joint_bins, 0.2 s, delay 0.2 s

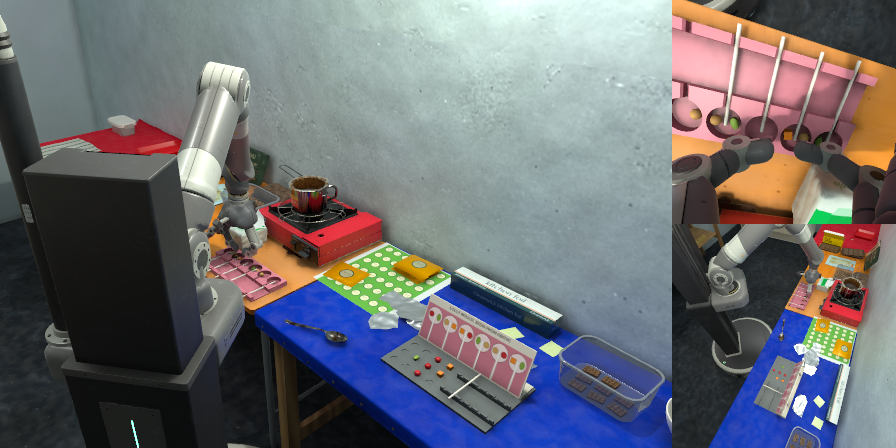R joints 4 46 16 99 -24 40 -58, 629 91 43, 3 6 -100, 43 90 7, 20, tips 0 -23 158, 30 124 157, 0 21 161, -30 125 157. Torso joints 632. Base. Camera -798 -481 917, 87 17 -46, 18 -98 -1

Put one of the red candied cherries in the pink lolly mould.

146 113 132 147 131 124 116 35 128 128 128 128 128 128 128 128 128 128 128 128 128 128 128 128
